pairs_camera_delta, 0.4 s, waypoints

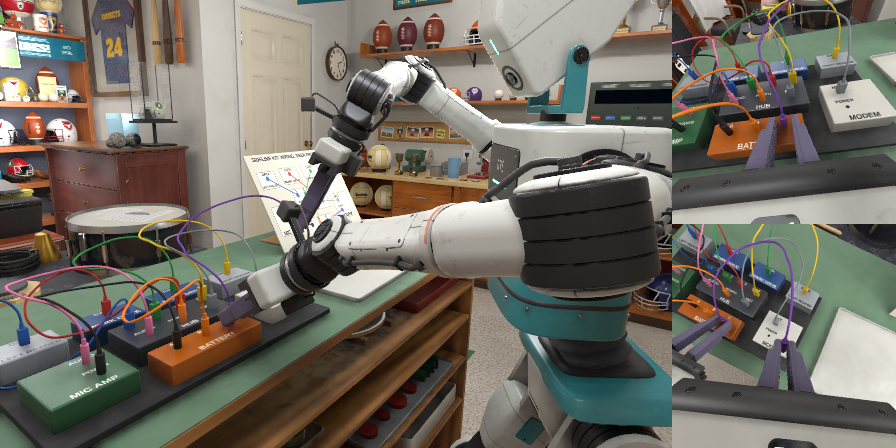R -63 -5 834, -46 83 33, 28 -22 93, 10. L -162 144 725, -66 45 60, 59 -19 78, 25. Base. Camera 380, 1 -97 -23

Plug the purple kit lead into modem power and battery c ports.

R: position x=-29 y=+39 z=-16 rotation rx=+5.4 ry=-3.7 rz=+16.1 grip=-10 | L: position x=+27 y=-43 z=-32 rotation rx=-0.5 ry=+0.5 rz=-0.4 | base forward=+0 left=+0 turn_left=+0.0
